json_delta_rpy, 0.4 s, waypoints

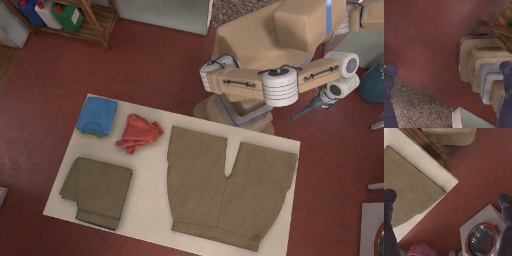R 285 17 300, 0 0 -100, 0 100 0, 126, tips 0 -74 146, 0 74 147. L 428 366 266, 0 0 -100, 0 -100 0, 126, tips 0 75 146, 0 -74 147. Base. Camera 391 -554 1263, -24 13 -96, 44 90 0

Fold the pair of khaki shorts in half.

{"right": {"position": {"x": -1.2, "y": -0.1, "z": -98.6}, "rotation": {"roll": 0.0, "pitch": -0.1, "yaw": 0.0}}, "left": {"position": {"x": -0.7, "y": -0.5, "z": -98.5}, "rotation": {"roll": 0.0, "pitch": -0.1, "yaw": 0.0}}, "base": {"forward": 0.2, "left": 0.0, "turn_left": 0.0}}
